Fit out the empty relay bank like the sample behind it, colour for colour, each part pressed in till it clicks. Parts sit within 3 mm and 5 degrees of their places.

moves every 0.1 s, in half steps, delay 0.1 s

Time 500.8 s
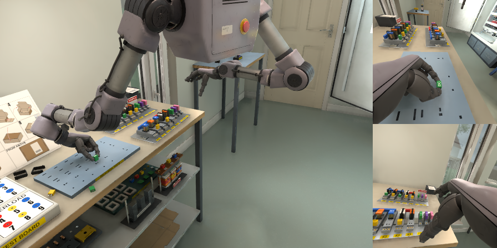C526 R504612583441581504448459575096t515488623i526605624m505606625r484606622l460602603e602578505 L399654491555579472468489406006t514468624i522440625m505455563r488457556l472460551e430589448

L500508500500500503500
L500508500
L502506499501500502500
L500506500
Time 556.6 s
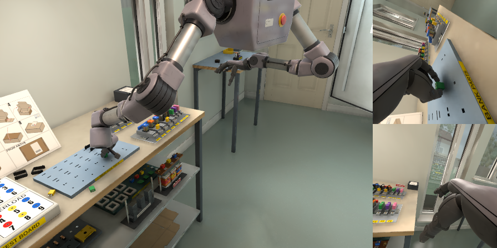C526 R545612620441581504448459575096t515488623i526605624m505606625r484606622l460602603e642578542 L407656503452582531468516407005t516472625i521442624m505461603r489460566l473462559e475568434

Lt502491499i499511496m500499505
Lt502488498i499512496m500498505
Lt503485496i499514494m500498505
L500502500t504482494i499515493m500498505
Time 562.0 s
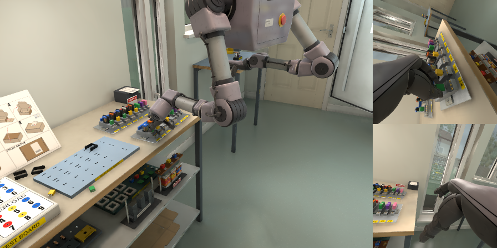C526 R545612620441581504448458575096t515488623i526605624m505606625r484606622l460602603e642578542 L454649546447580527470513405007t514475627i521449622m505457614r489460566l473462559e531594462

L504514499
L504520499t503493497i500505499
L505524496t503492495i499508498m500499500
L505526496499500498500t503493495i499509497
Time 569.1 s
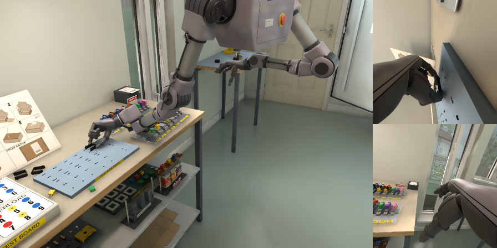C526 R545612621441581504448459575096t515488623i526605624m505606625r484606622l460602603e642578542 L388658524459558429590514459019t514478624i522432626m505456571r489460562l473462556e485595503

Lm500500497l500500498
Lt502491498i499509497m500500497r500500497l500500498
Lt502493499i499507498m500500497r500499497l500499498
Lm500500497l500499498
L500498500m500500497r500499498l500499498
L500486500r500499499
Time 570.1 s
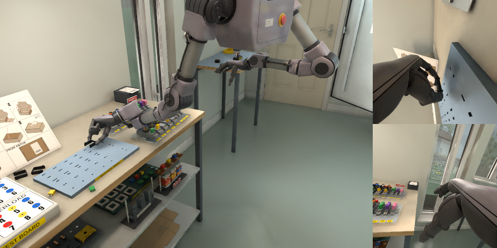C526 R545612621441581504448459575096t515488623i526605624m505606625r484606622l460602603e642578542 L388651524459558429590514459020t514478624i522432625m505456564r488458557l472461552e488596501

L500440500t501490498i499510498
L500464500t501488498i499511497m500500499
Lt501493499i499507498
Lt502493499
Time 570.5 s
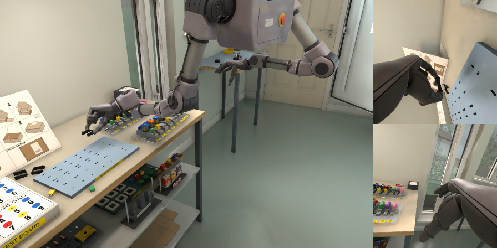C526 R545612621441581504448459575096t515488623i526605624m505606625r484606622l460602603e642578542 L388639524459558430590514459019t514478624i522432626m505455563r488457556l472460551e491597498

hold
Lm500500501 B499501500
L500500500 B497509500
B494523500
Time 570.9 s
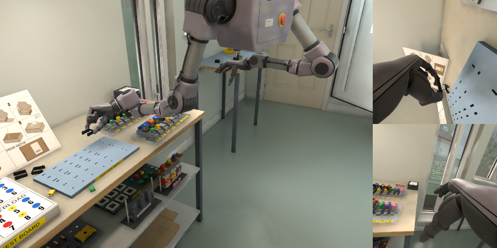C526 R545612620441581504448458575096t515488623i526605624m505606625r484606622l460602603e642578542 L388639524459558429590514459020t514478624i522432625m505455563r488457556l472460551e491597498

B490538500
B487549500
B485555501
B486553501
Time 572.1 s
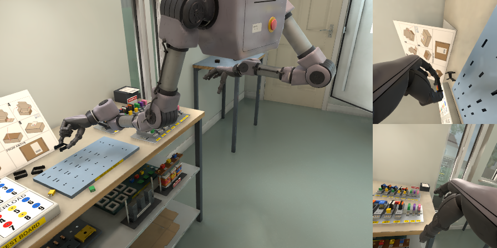C526 R528612590441581504448458575096t515488623i526605624m505606625r484606622l460602603e625578512 L370639493460558429590514460020t514478624i522432625m505455564r488457556l472460551e474597468

hold
L508490509517494499500
L517480517536488496500
L525478526550482494500
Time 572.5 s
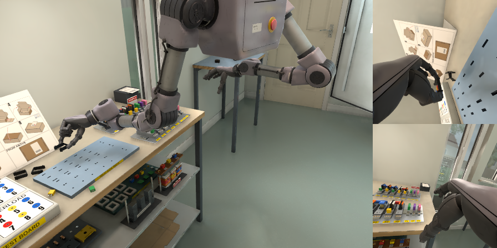C526 R528612590441581504448459575096t515488623i526605624m505606625r484606622l460602603e625578512 L371638493461561431591515462020t514478624i522432625m505455564r488457556l472460551e474597468

L527484527556478492500
L529490528562478493500
L530494527560478494500
L530496527560478494500
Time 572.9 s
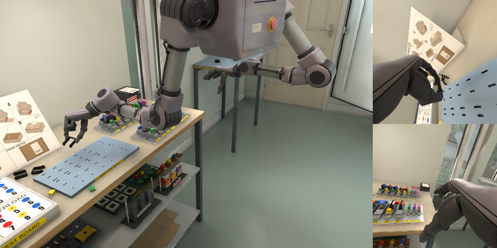C526 R528612590441581504448458575096t515488623i526605624m505606625r484606622l460602603e625578512 L378636501473588460596523485020t514478624i522432625m505455564r488457556l472460551e479599466

L530498527562478493500
L529502525560478491500
L531504524559478492500
L532506526560478494500
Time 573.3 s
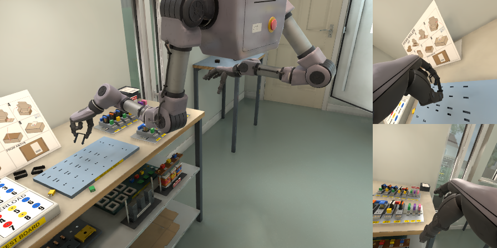C526 R528612590441581504448459575096t515488623i526605624m505606625r484606622l460602603e625578512 L384636508482598498598518511020t514478624i522432625m505455564r488457556l472460551e483600462

L532512526562478493500
L532518526562478493500
L532522526562480493500
L529534522555482493500
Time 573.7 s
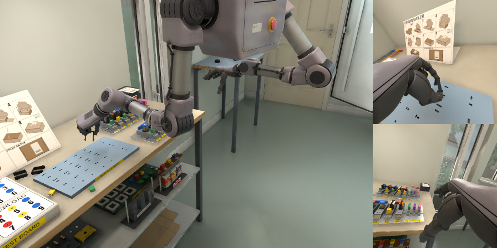C526 R528612590441581504448459575096t515488623i526605624m505606625r484606622l460602603e625578512 L391639515484591538595504531020t514478624i522432625m505455564r488457556l472460551e490600456

L524546519543484495500t501491498
L513546513524490498500t501492499
L504538505
L499522498503500500500t501493499
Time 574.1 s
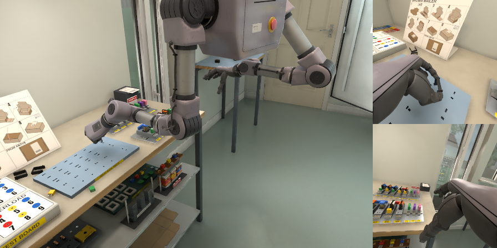C526 R528612590441581504448459575096t515488623i526605624m505606625r484606622l460602603e625578512 L395647519481579559592492540019t514478624i522431625m505455564r488457556l472460551e494600454

L499510498
hold
hold
L500500500
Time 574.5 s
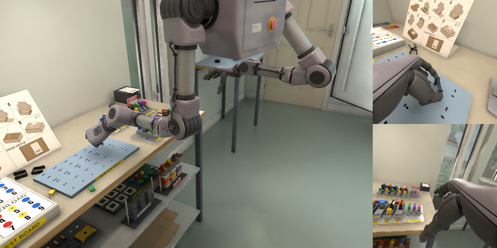C526 R528612590441581504448459575096t515488623i526605624m505606625r484606622l460602603e625578512 L395649519482579559592492539020t514478624i522431625m505455564r488457556l472460551e494600454

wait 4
L501500502
hold
hold
hold
L497506500
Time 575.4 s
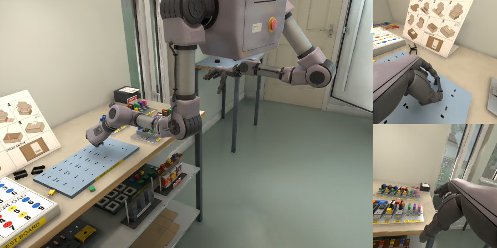C526 R528612590441581504448459575096t515488623i526605624m505606625r484606622l460602603e625578512 L395649519482579559592492539020t514478624i522431625m505455564r488457556l472460551e494600454

L497512500
L497512500497500500500
L498508501
L498504501
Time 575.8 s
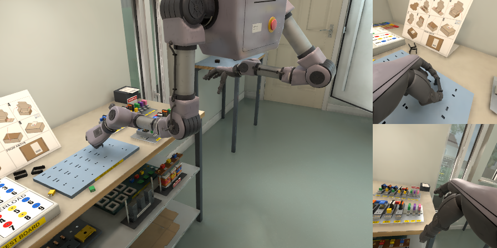C526 R528612590441581504448459575096t515488623i526605624m505606625r484606622l460602603e625578512 L395651519482579558592492539020t514478624i522431625m505455564r488457556l472460551e493600455

L500506500
hold
hold
hold
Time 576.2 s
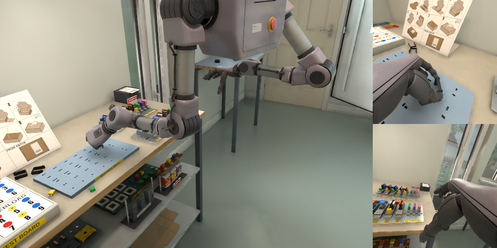C526 R528612590441581504448459575096t515488623i526605624m505606625r484606622l460602603e625578512 L395652519482579558592492539020t514478624i522431625m505455564r488457556l472460551e493600455

Lt501496499i500503499
Lt501500500i500501500
Lt500501500i500499500
hold
Lt500501500i500499500
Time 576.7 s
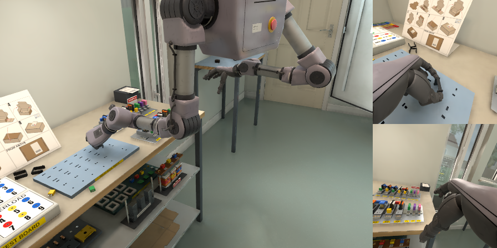C526 R528612590441581504448459575096t515488623i526605624m505606625r484606622l460602603e625578512 L395652519482579558592492539022t514479624i523430625m505455564r488457556l472460551e493600455

Lt500501500i500499500
Lt500505500i501495500
Lt501506500i501493500m500501505r500502504l500501504
Lm500500506r500502506l501502505
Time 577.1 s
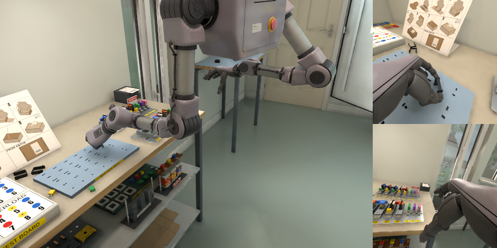C526 R528612590441581504448459575096t515488623i526605624m505606625r484606622l460602603e625578512 L395652519482579558592492539026t514482624i523427625m505455564r488458556l472460551e493600455

Lm500500506r500502507l501502506
Li500498500m500500505r500501505l500501504
Li500499500m500501504r500500504l500500503
L500498500
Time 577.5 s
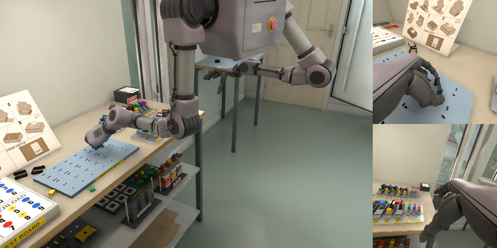C526 R528612590441581504448459575096t515488623i526605624m505606625r484606622l460602603e625578512 L395652519482579558592492539032t515486624i523422625m505456571r489460564l473462558e493600455

Lm500500502
L500492500
L500480500
L499464496499498498500
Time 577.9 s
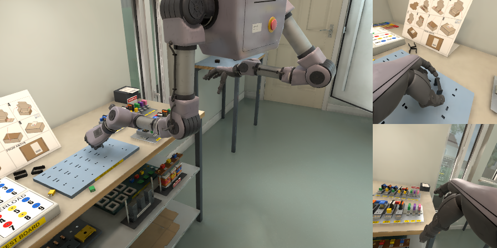C526 R528612590441581504448459575096t515488623i526605624m505606625r484606622l460602603e625578512 L395651519482579558592492539032t515486624i523422625m505456574r489460566l473462559e493600455

L498450488497498497500
L495444463489496493500
L491442427478492487500
L486450399470488483500
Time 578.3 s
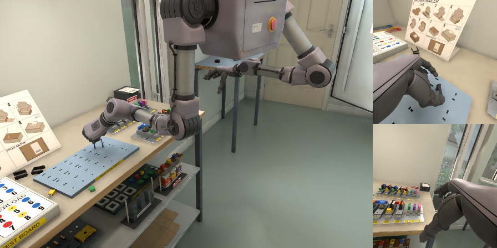C526 R528612590441581504448458575096t515488623i526605624m505606625r484606622l460602603e625578512 L394640513483583553590491542032t515486624i523422625m505456574r489460566l473462559e491600449

L483460386465486480500
L484472381464486478500
L482478376462486477500
L483484374461484478500
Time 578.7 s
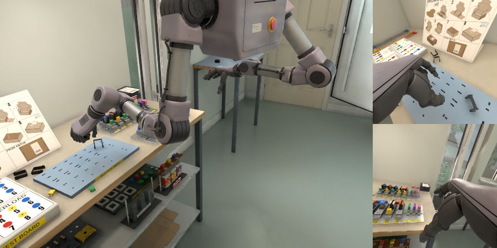C526 R528612590441581504448459575096t515488623i526605624m505606625r484606622l460602603e625578512 L391633489492595531584490553032t515486624i523422625m505456574r489460566l473462559e479595434

L481488375461484478500
L482492376461486478500
L480494373461486478500
L481498375462484477500
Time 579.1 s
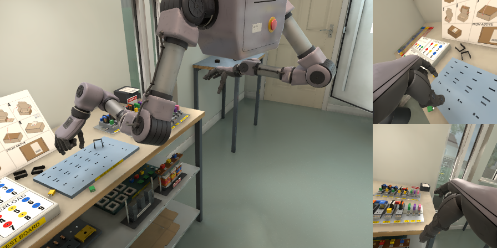C526 R528612590441581504448459575096t515488623i526605624m505606625r484606622l460602603e625578512 L388631462505600504577493564032t515486624i523422625m505456574r489460566l473462559e466586421

L481502375462484477500
L481506375461484478500
L481510375462484480500
L482514379462486480500
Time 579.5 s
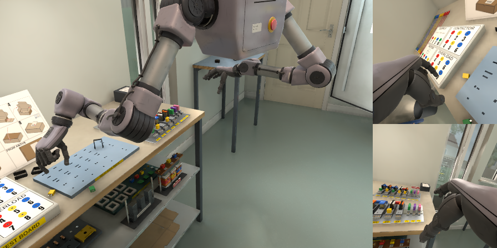C526 R528612590441581504448459575096t515488623i526605624m505606625r484606622l460602603e625578512 L385632435522595479568500573032t515486624i523422625m505456574r489460566l473462559e458578415

L482522379462486480500
L485530398469488482500
L489536428477492488500
L495530460486496493500
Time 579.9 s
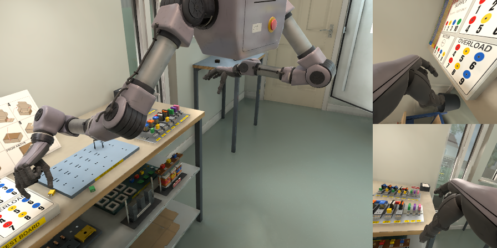C526 R528612590441581504448459575096t515488623i526605624m505606625r484606622l460602603e625578512 L383635414537585463562508578032t515486624i523422625m505456574r489460566l473462559e454578418

L500516487
hold
hold
hold
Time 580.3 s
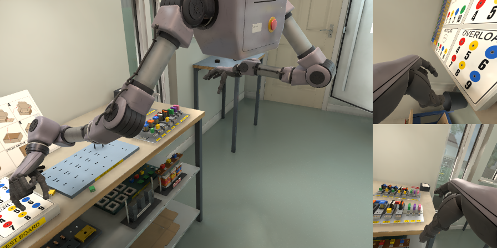C526 R528612590441581504448459575096t515488623i526605624m505606625r484606622l460602603e625578512 L382639408540582458561510579032t515486624i523422625m505456574r489460566l473462559e454580422

hold
B500499499
B500495492
B501488479
B501480464
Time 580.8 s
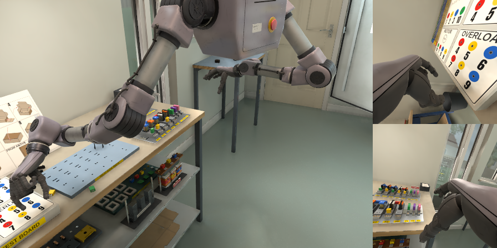C526 R530612591441581505449459576096t515488623i526605624m505606625r484606622l460602603e627578511 L381638411539582458562511578032t515486624i523422625m505456574r489460566l473462559e453580426

B501473450
B501466438
B501462431
B501459427
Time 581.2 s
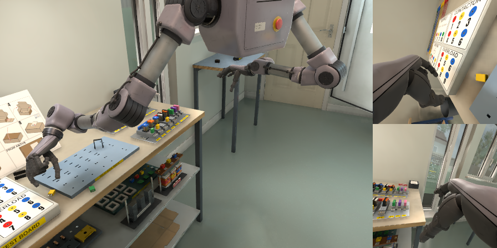C526 R549612599442581512459459581096t515488623i526605624m505606625r484606622l460602603e635578508 L379638440533582453571510569032t515486624i523422625m505456574r489460566l473462559e452580444

B501459425
B501460427
B500462431
B500467440
